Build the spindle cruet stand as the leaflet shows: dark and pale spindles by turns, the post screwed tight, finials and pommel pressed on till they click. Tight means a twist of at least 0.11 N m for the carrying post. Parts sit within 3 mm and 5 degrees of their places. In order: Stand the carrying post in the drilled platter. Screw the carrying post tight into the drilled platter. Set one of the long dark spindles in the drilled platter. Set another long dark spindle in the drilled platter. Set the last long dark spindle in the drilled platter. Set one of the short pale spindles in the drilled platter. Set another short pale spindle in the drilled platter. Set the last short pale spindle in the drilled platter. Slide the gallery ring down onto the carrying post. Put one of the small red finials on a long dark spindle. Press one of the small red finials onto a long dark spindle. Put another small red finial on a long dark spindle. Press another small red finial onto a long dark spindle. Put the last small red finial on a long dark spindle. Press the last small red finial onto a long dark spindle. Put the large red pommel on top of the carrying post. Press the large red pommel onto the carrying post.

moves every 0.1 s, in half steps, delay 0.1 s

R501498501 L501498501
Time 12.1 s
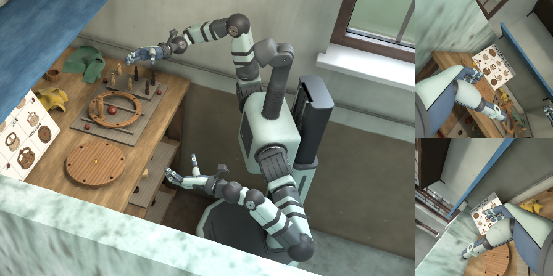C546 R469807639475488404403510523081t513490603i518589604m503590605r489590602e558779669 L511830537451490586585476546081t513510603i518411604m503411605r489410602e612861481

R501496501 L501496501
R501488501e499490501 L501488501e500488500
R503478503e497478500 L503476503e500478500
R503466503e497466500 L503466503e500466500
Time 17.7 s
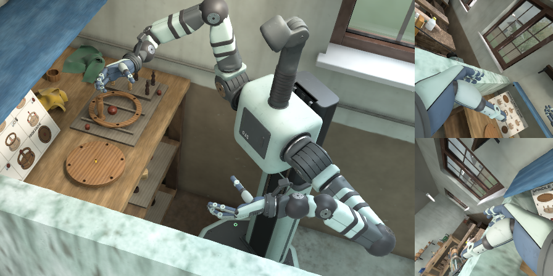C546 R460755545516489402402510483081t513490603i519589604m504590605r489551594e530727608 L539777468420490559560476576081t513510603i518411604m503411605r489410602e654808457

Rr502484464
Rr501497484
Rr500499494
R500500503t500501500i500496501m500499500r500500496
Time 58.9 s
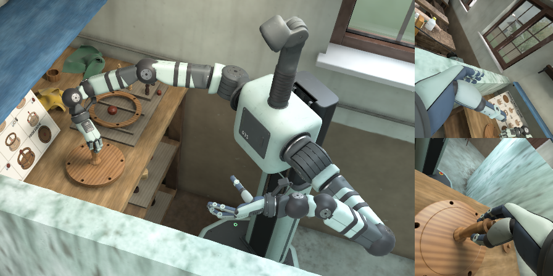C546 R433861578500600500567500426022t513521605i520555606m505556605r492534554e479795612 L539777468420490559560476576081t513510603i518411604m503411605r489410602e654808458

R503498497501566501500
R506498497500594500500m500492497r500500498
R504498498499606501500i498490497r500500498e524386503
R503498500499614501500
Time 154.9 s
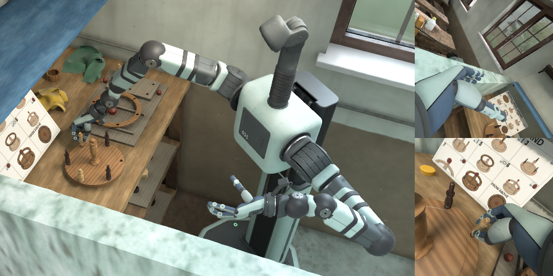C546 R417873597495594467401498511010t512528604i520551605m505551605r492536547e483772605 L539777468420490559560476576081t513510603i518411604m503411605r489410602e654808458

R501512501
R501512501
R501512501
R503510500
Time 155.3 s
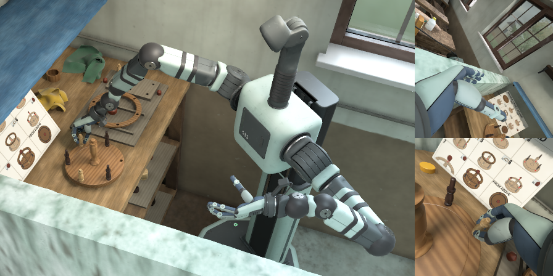C546 R417876597495594467401498511010t512528604i520551605m505551605r492536547e482774605 L539777468420490559560476576081t513510603i518411604m503411605r489410602e654808458

hold
R501506501
hold
hold
Rt501512496i499494498m500495498
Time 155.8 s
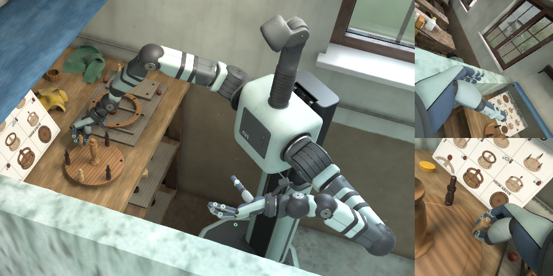C546 R417877597494594467401498511011t512528604i520551605m505551604r492536547e482775605 L539777468420489559560476576081t513510603i518411604m503411605r489410602e654808458

Rt500504499i500498499m500498499
Rt500499500i500501500m500501500
hold
Ri500501500m500501500
Rt500499500i500501500m500501500
Rt500497500i500503500m500503500
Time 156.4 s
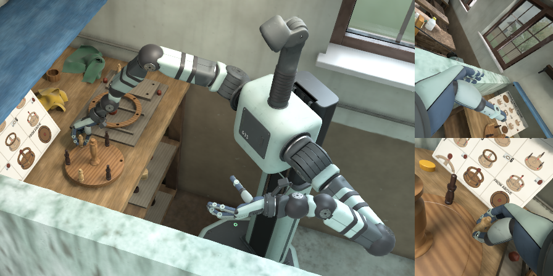C546 R417878597495594467401498511014t512526605i520553605m505553604r492536547e482775605 L539777468420490559560476576081t513510603i518411604m503411605r489410602e654808458

Rt500492500i500507500m500507500r500499502
Rt501493500m500507501r500498505
Rm500504501r500498506
Rr500498505
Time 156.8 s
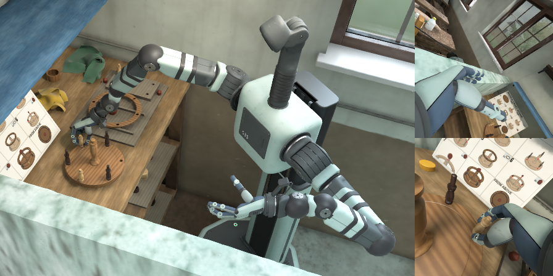C546 R417878597495594467401498511028t512519605i520559605m505559605r492535550e482775605 L539777468420490559560476576081t513510603i518411604m503411605r489410602e654808458

Rm501500500r500499504
hold
hold
R503484503
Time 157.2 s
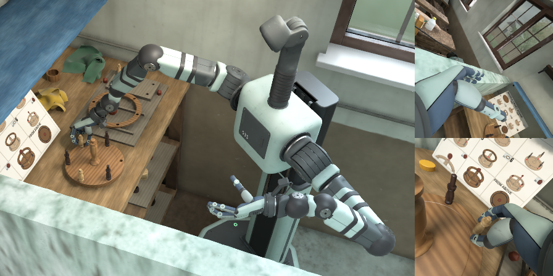C546 R417878597495594467401498511029t513518605i520560605m506560605r492533555e482775605 L539777468420490559560476576081t513510603i518411604m503411605r489410602e654808458

R503470506
R503456508r500500501
R503450508
R503442508
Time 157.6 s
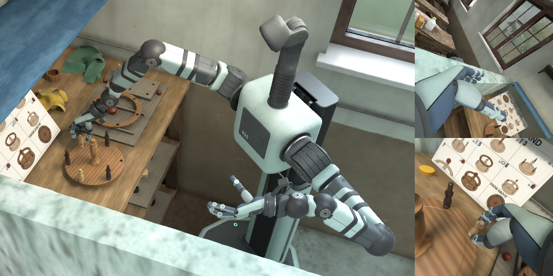C546 R417869598494594467401498511029t513518605i520560605m506560605r492533556e485769606 L539777468420490559560476576081t513510603i518411604m503411605r489410602e654808458

R505442513i500501500m500501500
R508450529
R512462549
R519478571499502499500
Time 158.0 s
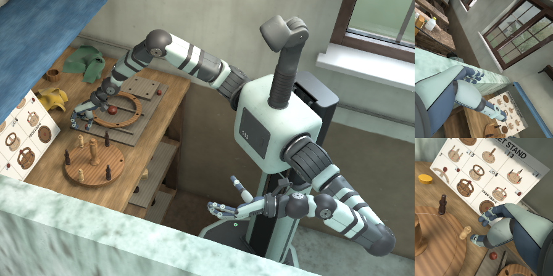C546 R419859604494594467401498511030t513518605i520561605m506561605r492533556e489761610 L539777468420489559560476576081t513510603i518411604m503411605r489410602e654808458

R524492590499506499500
R525500594500518500500
R525500591500528500500
R525498588500534500500e508492521
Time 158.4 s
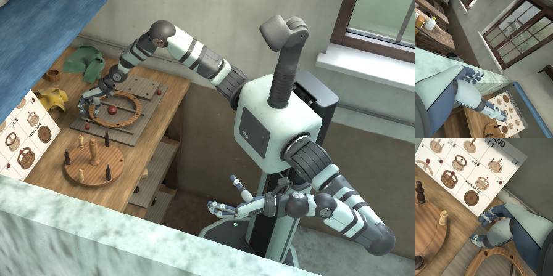C546 R423858623491594468403498522030t513518605i520561605m506561605r492533556e491759619 L539777469420490559560476576081t513510603i518411604m503411605r489410602e654808458

R528500588500538500500e508494518
R525498588500538500500e508496521
R525500588500536500500e508498524
R524498590500536500500e507498522
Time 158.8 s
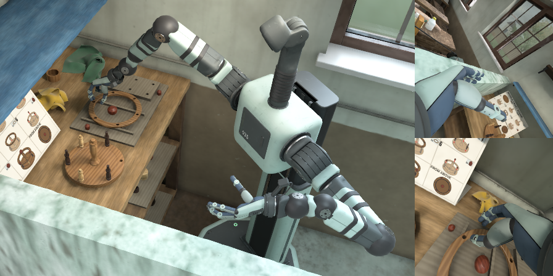C546 R428858642483594471412499548030t513518605i520561605m506561605r492533556e493757624 L539777468420490559560476576081t513510603i518411604m503411605r489410602e654808458

R525500588500536500500e505502521
R525500588499536501500e505502521
R526500587500536500500
R525498588500536500500
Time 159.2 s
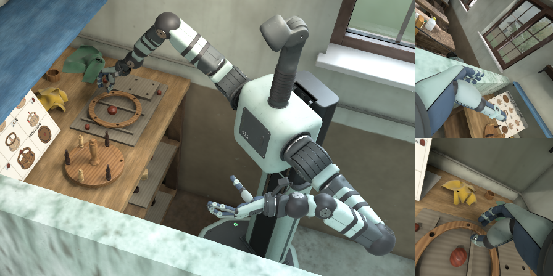C546 R433858661476594476428499569030t513518605i520561605m506561605r492533556e494758629 L539777469420490559560476576081t513510603i518411604m503411605r489410602e654808458

R525498588500538500500
R525498588500538500500
R525498585500536500500
R525498585500536500500
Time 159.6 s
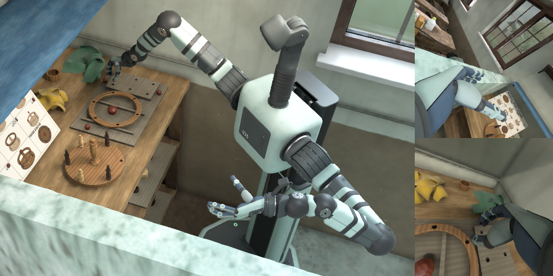C546 R438858680470594483450500586030t513518605i520561605m506561605r492533556e495760634 L539777469420490559560476576081t513510603i518411604m503411605r489410602e654808458

R525500588500534500500
R525500588500526500500
R524500587500518500500
R522500580
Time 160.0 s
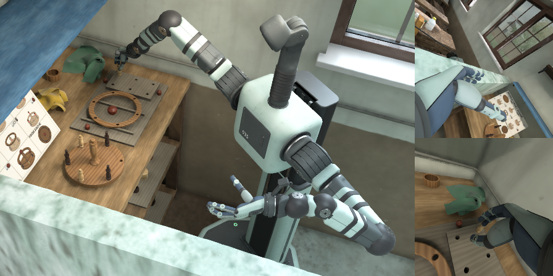C546 R442858699467594489468500595030t513518605i520561605m506561605r492533556e496764641 L539777468420490559560476576081t513510603i518411604m503411605r489410602e654808458

R518504566
R513514545
R508520524
R505514507
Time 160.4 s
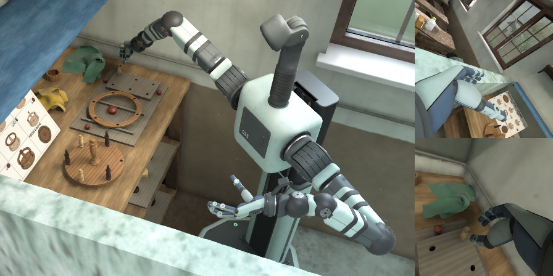C546 R445861710467594489469500595030t513518605i520561605m506561605r492533556e498769647 L539777469420490559560476576081t513510603i518411604m503411605r489410602e654808458

hold
R503498500
hold
R503500500
R497514497
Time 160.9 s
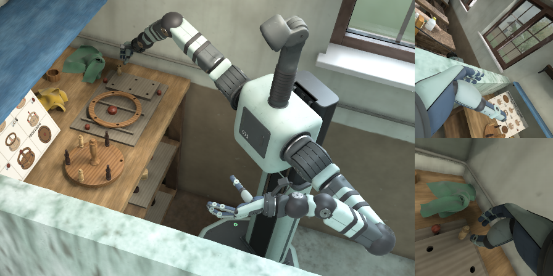C546 R445862710467594489469500595030t513518605i520561605m506561605r492533556e498770648 L539777469420490559560476576081t513510603i518411604m503411605r489410602e654808458

R491530495
R487540493
R486542495
R488538495
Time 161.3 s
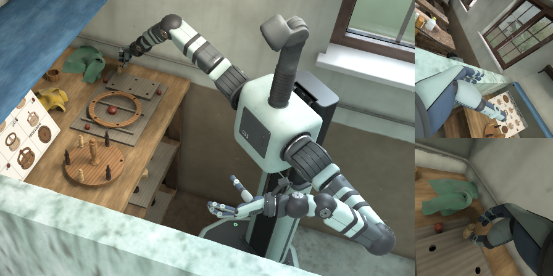C546 R443869709467594489469500595030t513518605i520561605m506561605r492533556e497776650 L539777469420490559560476576081t513510603i518411604m503411605r489410602e654808458

R491530495
R493522496
R497516497
hold
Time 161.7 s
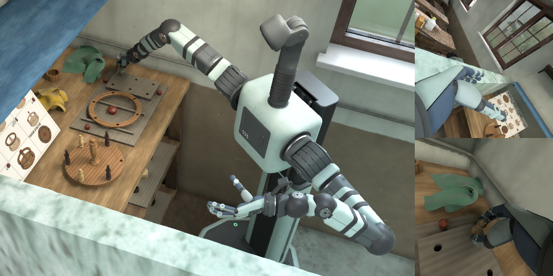C546 R440875708467594489469500595030t513518605i520561605m506561605r492533556e497781652 L539777469420490559560476576081t513510603i518411604m503411605r489410602e654808458

hold
R501498499
hold
Rt500502500i500499500m500498500
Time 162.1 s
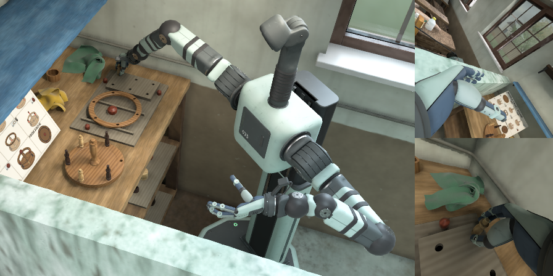C546 R440876708467594489469500595030t513518605i520561605m506561605r492533556e497781652 L539777469420490559560476576081t513510603i518411604m503411605r489410602e654808458

Rt500505500i500496500m500495500
Rt500505500
Rt500505500i500495500m500495500
Rt500504500i500495500m500495500
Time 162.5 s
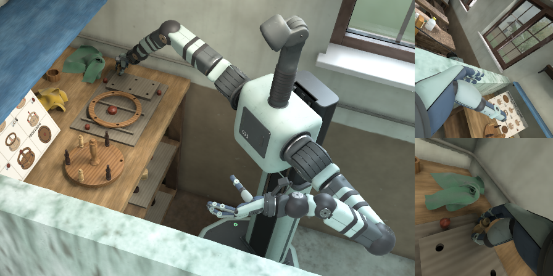C546 R440876708467594489469500595020t513523605i520557605m506556605r492533556e497781652 L539777469420490559560476576081t513510603i518411604m503411605r489410602e654808458

Rt500504500i500495500m500495500
Rt500504500i500495500m500495500
Rt500505500i500495500m500494500
Rt499500500i500495500m500500499
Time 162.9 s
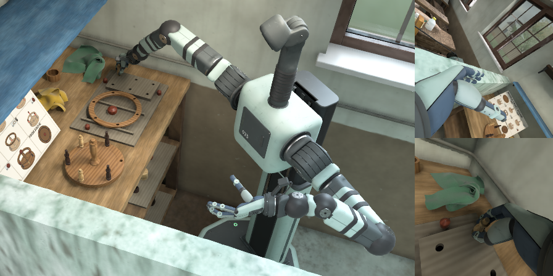C546 R440876708467594489469500595013t513526605i520551606m506551606r492533556e497781652 L539777469420490559560476576081t513510603i518411604m503411605r489410602e654808458

Rt500507498i499498499m499497498r500500499
Rt501514495i499496498m499494497r500500498
Rt502517494i499495497m499493497r500500497
R501496501t501512496i499495498m500494498
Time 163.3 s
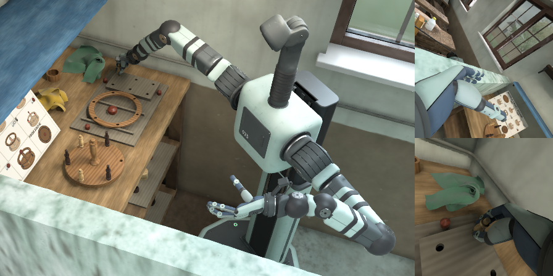C546 R440876708467594489469500595011t513528604i520551605m505551605r492533554e497781652 L539777469420490559560476576081t513510603i518411604m503411605r489410602e654808458

R501490501r500500498
R503482500r500500498
R501476499r500500498
R501470499
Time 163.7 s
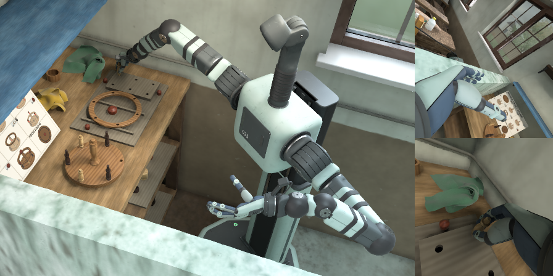C546 R440873708467594489469500595011t513528604i520551605m505551605r492533551e497779651 L539777469420490559560476576081t513510603i518411604m503411605r489410602e654808458

R503466500r500500498
R504468501
R503478500
Rr500501498
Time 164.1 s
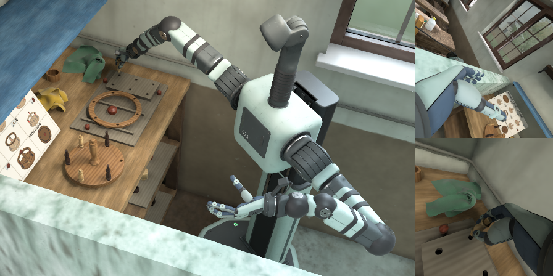C546 R440867708467594489469500595011t513528604i520551605m505551606r492533549e497775649 L539777469420490559560476576081t513510603i518411604m503411605r489410602e654808458

hold
hold
R503496481
R508492461m500493497r500501499
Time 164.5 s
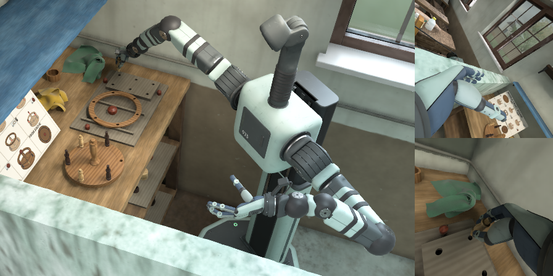C546 R440867707467594489469500595011t513528604i520551605m505551606r492534548e496774648 L539777469420490559560476576081t513510603i518411604m503411605r489410602e654808458

R510490442500498500500
R514488429501494499500
R516488414501492499500
R517488404501490499500
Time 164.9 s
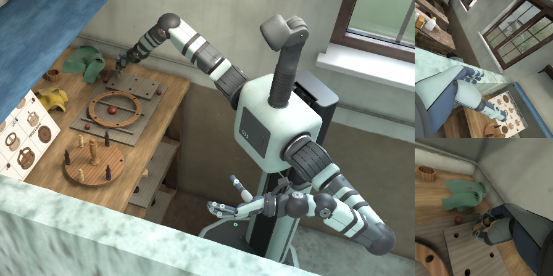C546 R442865692468594489465499594011t513528604i520551605m506551606r492535547e495766640 L539777469420490559560476576081t513510603i518411604m503411605r489410602e654808458

R517488399501490499500
R517490396501490499500
R518494394501490499500t500512496i499494498r499501500
R518496394501490499500
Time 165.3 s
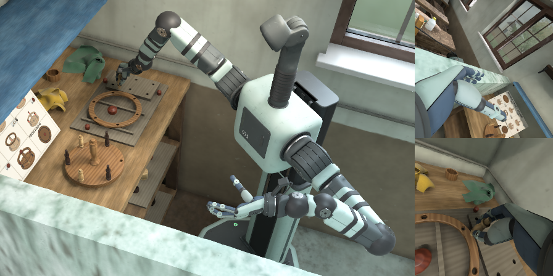C546 R446863669470595488458498591011t513528604i520551605m506551606r492536547e494757628 L539777468420490559560476576081t513510603i518411604m503411605r489410602e654808458

R517496396503490500500m499492497
R515498397503490500500t501513496i499493498m499492496
R517498396501490499500
R517498396501490499500
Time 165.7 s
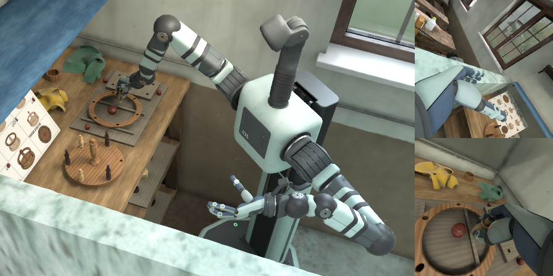C546 R449863647472595487452497587010t513527604i520550605m505551605r491536547e494753615 L539777468420490559560476576081t513510603i518411604m503411605r489410602e654808458

R515498395501490499500t501514496
R517500396501490499500t501514495i498494498
R517502396501490499500
R517502396503490500500
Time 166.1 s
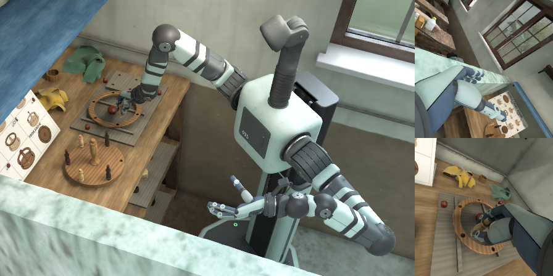C546 R453863624473595487445496584010t513527604i520551605m505550605r491536547e494753598 L539777468420490559560476576081t513510603i518411604m503411605r489410602e654808458

R515504397503490500500
R515506397501490499500
R515508400501490499500
R514508407501490499500
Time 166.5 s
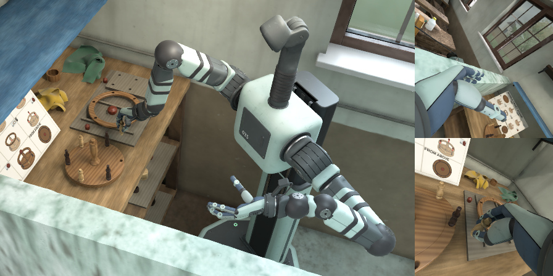C546 R456865601475596487439495579010t513527604i520551605m505550605r491536547e498755579 L539777468420490559560476576081t513510603i518411604m503411605r489410602e654808458

R512508419
R510508430
R508506447
R505504462
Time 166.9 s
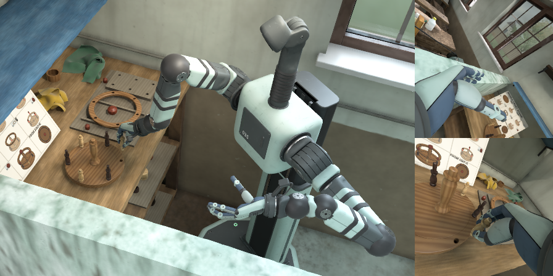C546 R458866586476596486437495578010t513527604i520551605m505550605r491536547e503757568 L539777468420489559560476576081t513510603i518411604m503411605r489410602e654808458

R503502481
R501502496
hold
hold
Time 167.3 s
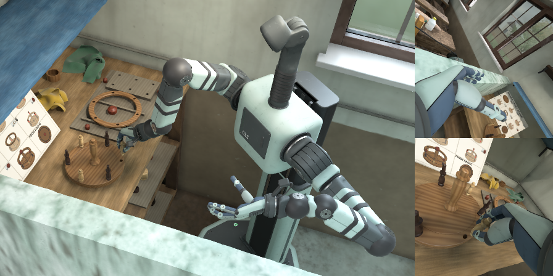C546 R459867583476596486437496578010t513527604i520551605m505550605r491536547e504757567 L539777468420490559560476576081t513510603i518411604m503411605r489410602e654808458

R500498503t500514496
hold
R499506499
R493518493
R491524492
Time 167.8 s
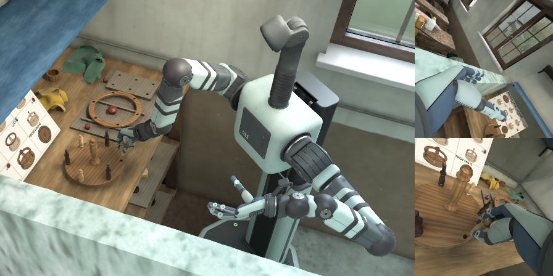C546 R458868582476596486437496578011t513527604i520551605m505551605r491536547e503759566 L539777468420489559560476576081t513510603i518411604m503411605r489410602e654808458

R496522496
R500518500
R501514501
R500512503499498501500
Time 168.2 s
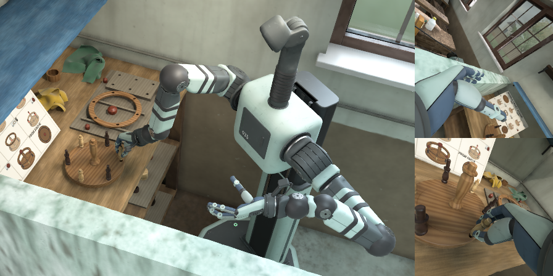C546 R457873581476596486437496578011t513527605i520551605m505551605r491536547e502763564 L539777468420490559560476576081t513510603i518411604m503411605r489410602e654808458

R500510503
R500512503
R500512503
R501512501
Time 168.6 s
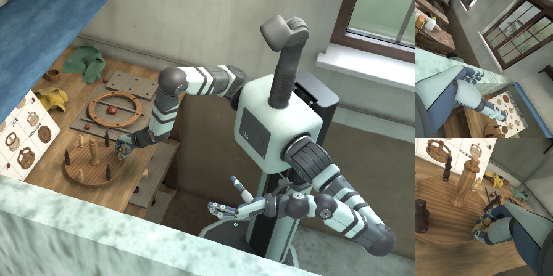C546 R457875581476596486437496577011t512527605i520551605m505551605r491536547e501766564 L539777468420489559560476576081t513510603i518411604m503411605r489410602e654808458

R501512501
R500510503
R500504503
Rt500515495i499493498
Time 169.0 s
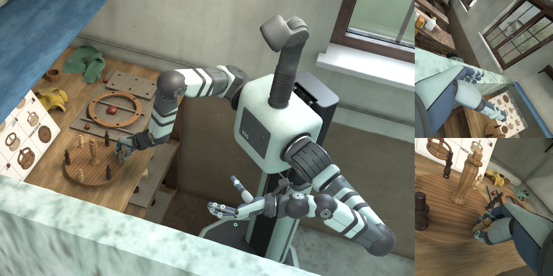C546 R457877581476596486437495577010t512528604i520551605m505551605r491536547e500767563 L539777468420489559560476576081t513510603i518411604m503411605r489410602e654808458

Rt500516494i499492497m500491496
hold
Rt500508498i499496499m500496499
Rt500500501i499500500m499500500
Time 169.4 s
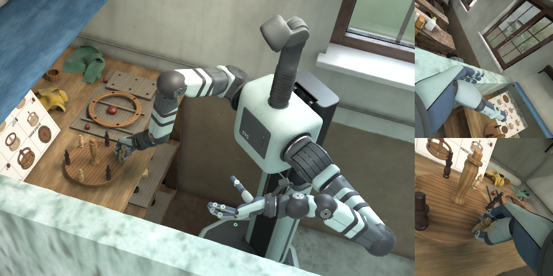C546 R457877581476596486437496577010t512528604i520550605m506551605r491536547e500767563 L539777468420489559560476576081t513510603i518411604m503411605r489410602e654808458

Rt500499500i500501500
Ri500501500m500501500
Rt500499500i500501500m500501500
Rt500499500i500501500m500502500
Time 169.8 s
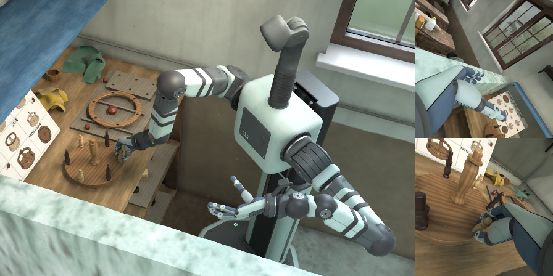C546 R457877581476596486437496577014t512526605i520553605m505553606r491536547e500767563 L539777468420490559560476576081t513510603i518411604m503411605r489410602e654808458

Rt500495500i500505500m500505500
Rt501493500i500508500m500508500r500499504
Ri500506500m500506500
Rr500499504
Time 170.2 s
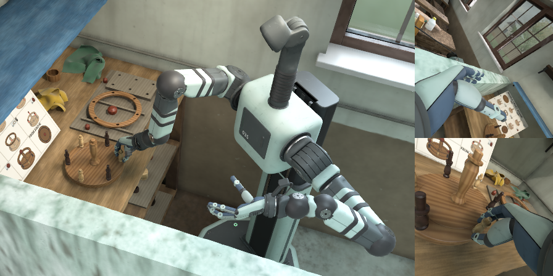C546 R457877581476596486437496577027t513520605i520559605m505560606r491535550e500767563 L539777468420489559560476576081t513510603i518411604m503411605r489410602e654808458

Rr501499504
Rr501499504
hold
Rr500499502
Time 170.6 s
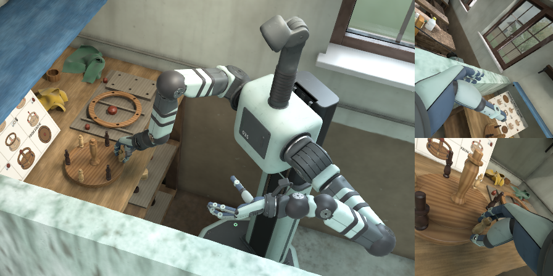C546 R457877581476596486437496577029t513518605i520560605m505560606r492534555e500767563 L539777468420489559560476576081t513510603i518411604m503411605r489410602e654808458

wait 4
R499500504
hold
hold
hold
R503486503
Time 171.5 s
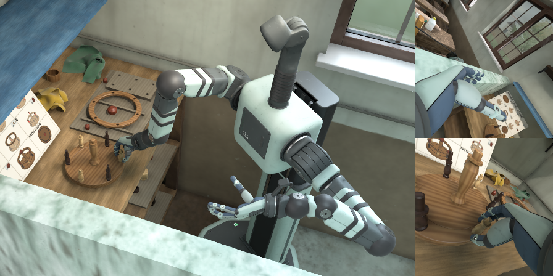C546 R457877581476596486436496577029t513518605i520560605m505560606r492533555e500768563 L539777468420489559560476576081t513510603i518411604m503411605r489410602e654808458

R504472504
R506458505
R507450507
R507444507
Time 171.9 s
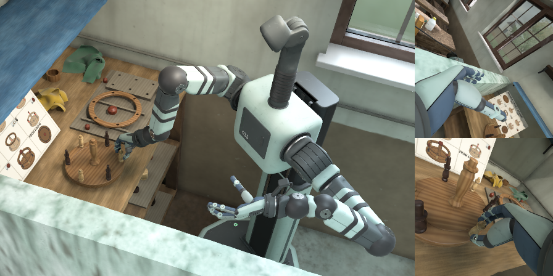C546 R458871582476596486436496577029t513518605i520560605m505560606r492533555e503760566 L539777468420489559560476576081t513510603i518411604m503411605r489410602e654808458

R508444512t500499500i500501500m501501500
R504456534500504497500t500496500i500504500m501504500
R500474562501506496500
R497490584501510493500
